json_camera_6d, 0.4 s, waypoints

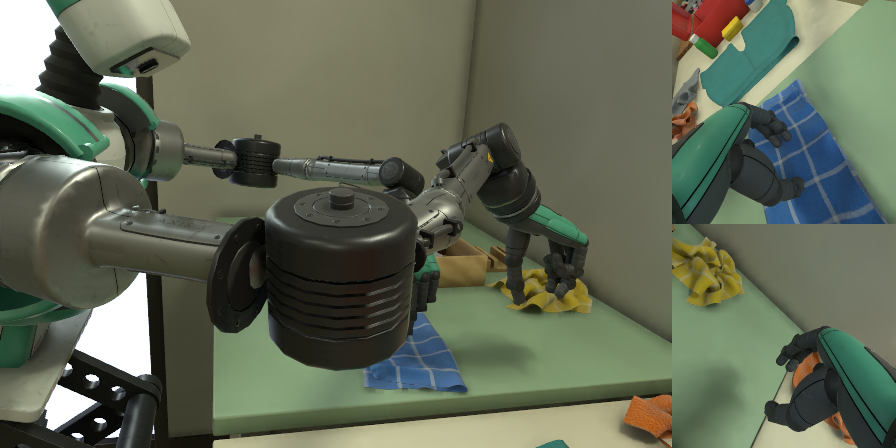R 268 88 715, 4 95 29, 93 -15 34, 45, tips 14 17 124, 24 77 125, 7 77 125, -10 40 66, -21 39 60. L 88 143 806, -5 96 27, -9 -27 96, 45, tips 15 -17 125, 24 -77 126, 6 -77 125, -10 -40 66, -22 -39 60. Base. Camera 377, 4 -96 -26
{"right": {"position": [0.268, 0.088, 0.715], "rotation": [-0.363, -0.258, 0.895, 0.931, -0.147, 0.335], "gripper": 0.045, "thumb": [0.014, 0.017, 0.124], "index": [0.024, 0.077, 0.125], "middle": [0.007, 0.077, 0.125], "ring": [-0.010, 0.040, 0.066], "little": [-0.021, 0.039, 0.060]}, "left": {"position": [0.088, 0.143, 0.806], "rotation": [-0.995, -0.028, -0.097, -0.086, -0.270, 0.959], "gripper": 0.045, "thumb": [0.015, -0.017, 0.125], "index": [0.024, -0.077, 0.126], "middle": [0.006, -0.077, 0.125], "ring": [-0.010, -0.040, 0.066], "little": [-0.022, -0.039, 0.060]}, "base": [0.000, 0.000, 0.000]}

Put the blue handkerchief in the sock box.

{"right": {"position": [0.268, 0.088, 0.715], "rotation": [-0.363, -0.258, 0.895, 0.931, -0.148, 0.334], "gripper": 0.045, "thumb": [0.015, 0.017, 0.124], "index": [0.024, 0.076, 0.125], "middle": [0.007, 0.077, 0.125], "ring": [-0.010, 0.040, 0.066], "little": [-0.021, 0.039, 0.060]}, "left": {"position": [0.086, 0.160, 0.807], "rotation": [-0.994, -0.014, -0.106, -0.100, -0.253, 0.962], "gripper": 0.045, "thumb": [0.015, -0.017, 0.125], "index": [0.024, -0.077, 0.126], "middle": [0.006, -0.077, 0.125], "ring": [-0.010, -0.041, 0.067], "little": [-0.022, -0.039, 0.060]}, "base": [0.000, 0.000, 0.000]}
